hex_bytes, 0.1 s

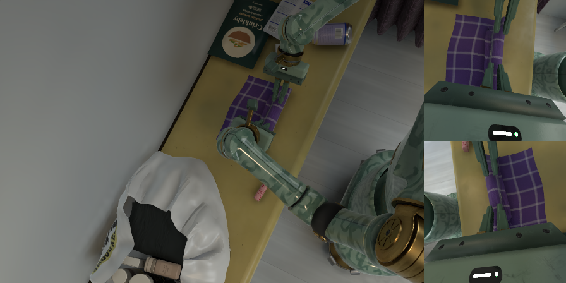R 9 1164 497, -25 81 -53, -90 0 43, 9. L -36 1165 416, 30 81 50, 85 1 -52, 9. Base. Camera 1890, -15 94 30, 99 15 0

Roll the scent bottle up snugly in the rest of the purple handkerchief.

81C7F18127EF81E831EA182880E8168138207D8E97800800800
